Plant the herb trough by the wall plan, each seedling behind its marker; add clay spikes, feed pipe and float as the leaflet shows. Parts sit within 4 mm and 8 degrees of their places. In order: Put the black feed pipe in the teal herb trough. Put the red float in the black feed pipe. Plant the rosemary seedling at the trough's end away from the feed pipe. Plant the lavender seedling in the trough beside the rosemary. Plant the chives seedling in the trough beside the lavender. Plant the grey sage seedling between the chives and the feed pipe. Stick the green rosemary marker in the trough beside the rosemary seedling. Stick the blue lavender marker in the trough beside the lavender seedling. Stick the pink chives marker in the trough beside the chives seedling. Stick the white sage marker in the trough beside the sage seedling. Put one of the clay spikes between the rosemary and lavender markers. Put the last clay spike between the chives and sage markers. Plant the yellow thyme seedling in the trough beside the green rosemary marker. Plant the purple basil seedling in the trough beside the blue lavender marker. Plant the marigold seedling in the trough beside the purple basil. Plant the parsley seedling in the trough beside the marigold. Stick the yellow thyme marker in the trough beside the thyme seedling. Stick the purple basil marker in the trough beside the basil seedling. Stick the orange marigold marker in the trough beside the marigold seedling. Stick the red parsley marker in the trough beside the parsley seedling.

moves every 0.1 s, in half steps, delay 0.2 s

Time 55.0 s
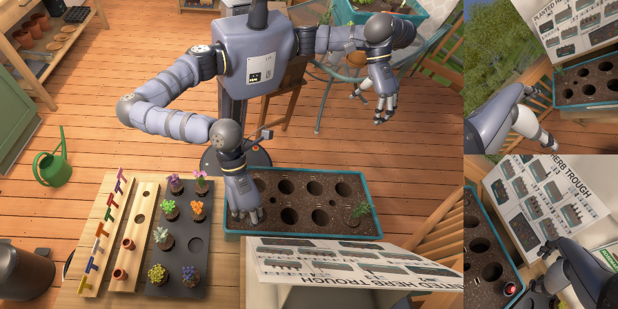C555 R515650311500600500545500411051t515514624i524580625m507579625r490540566l478539560e435622370 L608627386500600500460500592096t515512623i521394624m504394625r487393622l472396602e654608459

R417500435500500500500e489500506
R419500431e495496503
R425504432500500500500
R435514438
R446532445
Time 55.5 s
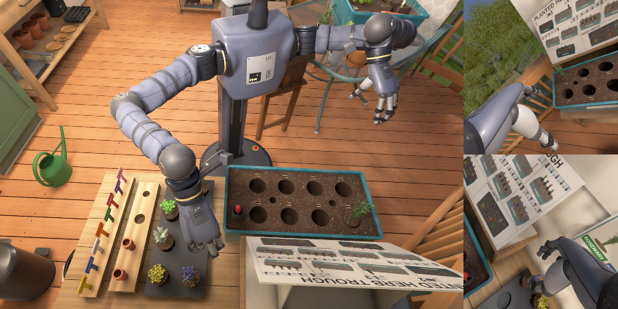C555 R491650293500600500545500411051t515514624i524580625m507579625r490540566l478539560e430623373 L608627386500600500460500592096t515512623i521394624m504394625r487393622l472396602e654608459

R458552455
R468568469
R479576481
R488574488
R495564495
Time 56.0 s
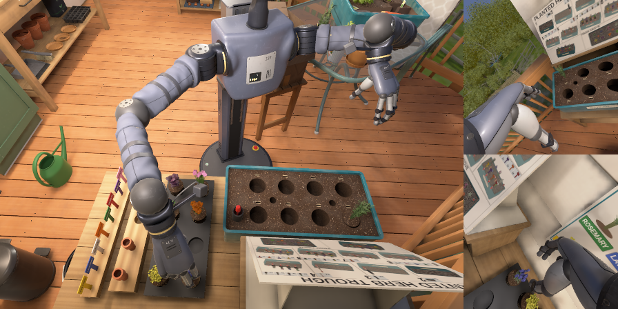C555 R477663279500600501545501411051t515514624i524580625m507579625r490540566l478539560e433628371 L608627386500600500460500592096t515512623i521394624m504394625r487393622l472396602e654608460

R498546500
R500530500e498504500
R500516500
hold
hold
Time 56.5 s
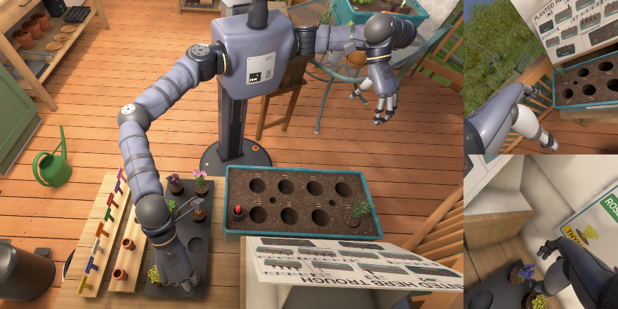C555 R475677278499600500545501411051t515514624i524580625m507579625r490540566l478539560e432633371 L608627386500600500460500592096t515512623i521394624m504394625r487393622l472396602e654608459

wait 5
R502500500
hold
hold
hold
R500508500t500499500i500501500m500502500
R500518500
R500532500500500498500
